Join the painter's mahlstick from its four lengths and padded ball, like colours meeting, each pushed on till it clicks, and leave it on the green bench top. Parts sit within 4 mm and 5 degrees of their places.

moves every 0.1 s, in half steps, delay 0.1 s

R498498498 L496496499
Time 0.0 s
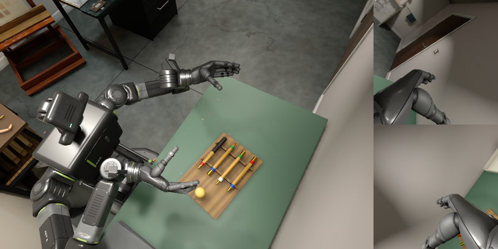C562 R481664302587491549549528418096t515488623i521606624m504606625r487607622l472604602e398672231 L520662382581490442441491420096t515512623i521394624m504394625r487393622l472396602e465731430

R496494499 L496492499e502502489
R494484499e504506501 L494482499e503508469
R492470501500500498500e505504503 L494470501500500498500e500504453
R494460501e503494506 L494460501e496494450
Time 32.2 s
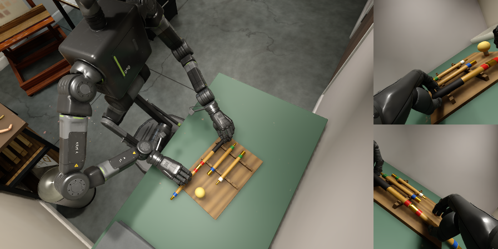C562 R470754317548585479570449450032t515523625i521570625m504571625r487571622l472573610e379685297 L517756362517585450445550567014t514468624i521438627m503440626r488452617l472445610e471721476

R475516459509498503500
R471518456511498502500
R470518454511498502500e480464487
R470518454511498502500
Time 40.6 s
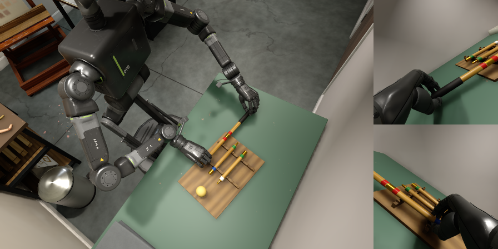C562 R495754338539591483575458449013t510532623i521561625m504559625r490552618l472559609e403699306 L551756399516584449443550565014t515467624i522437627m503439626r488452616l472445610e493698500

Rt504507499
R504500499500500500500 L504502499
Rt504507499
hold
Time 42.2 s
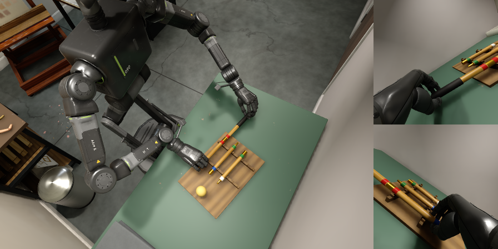C562 R491756334538591482575459448014t512530624i522559624m504557625r490550617l472559609e399697305 L549756394515584449443550565014t514467624i522437627m503438626r488452616l472445610e492701498

R498508500 L498500500
R498504502
L498500500
R498504500
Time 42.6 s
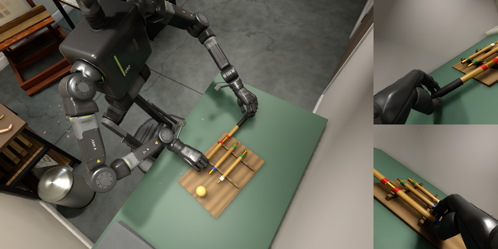C562 R491756334538591482574458448014t512530624i522559624m504558625r490550617l472558609e399698305 L549756394515584449443550565014t514467624i522437627m503438626r488452616l472445610e492701498

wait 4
L498498498
hold
hold
Rt501506499i500496499r500498499
R496502503t500501500i500499500m500499500r500499500
R496500503t500499500i500501500m500501500r500501500l500501500
Rt500499500i500501500m500502500r500502500l500502500
Rt500498500i500502500m500503500r500502500l500503500
R496498503t500497500i500503500m500503500r500503500l500503500
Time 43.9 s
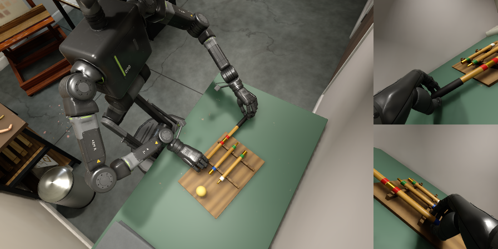C562 R491757334538591482575459448018t511528624i522561625m504560625r490552617l472560609e399698305 L548756393515584449443550565014t514467624i522437627m503438626r488452616l472445610e492701498

R494488503t501494500i500508500m500509500r500510502l500509500
R492478503500496498500t502490500i500513500m500514500r499518503l500514501
R492468503500488498500t503489500i499514500m500516500r499521503l499514501e491474479
R495462505500478500500r498514502l501512500
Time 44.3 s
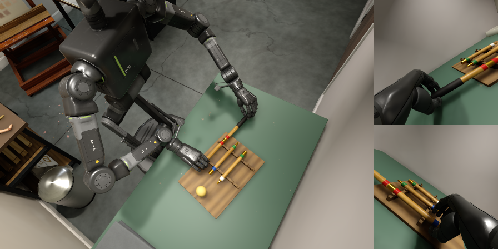C562 R490753335539591483576458451040t513519624i522574625m504573625r489569620l472574610e397695303 L548756393515584449443550565014t514467624i522437627m503438626r488452616l472445610e492701498

R501464504500464502500r499509501l501507499
R506468501502452502500t501499500
R510472498502444502500r499503500
R512476498502440502500
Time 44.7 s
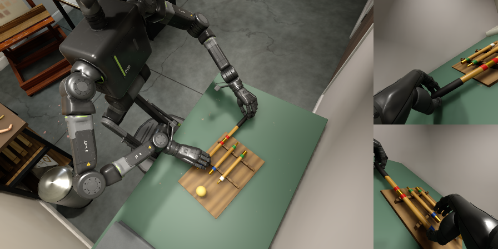C562 R492746336541591499590460481049t515515624i521578625m504579625r488579621l473581609e393684296 L548756393515584449443550565014t514467624i522437627m503438626r488452616l472445610e492701498

R514482500501440504500
R516486499501440504500e516440475
R518488499501440506500
R518490499501440508500 L500498500
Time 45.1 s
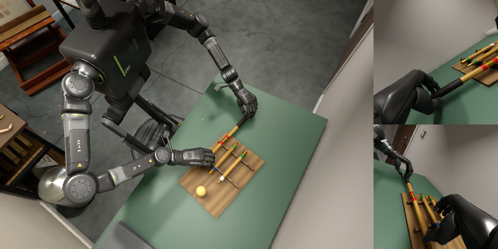C562 R495744336534593516591463520049t515515624i521578625m504579625r487579621l473581609e395672291 L548756393515584449443550565014t514467624i522437627m503438626r488452616l472445610e492701498

R518490501501440508500
R518490501499440506500
R516492501497440509500
R517492503496440511500
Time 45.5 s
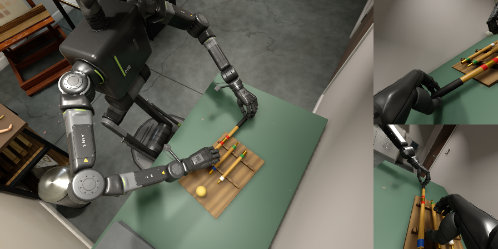C562 R498743337520594527576468557049t515515624i521578625m504579625r487579621l473581609e411660290 L548756393515585449443550565014t514467624i522437627m503438626r488452616l472445610e492701498

R517492503494442511500
R515494506491442510500
R515494508489442510500
R515494508489440510500
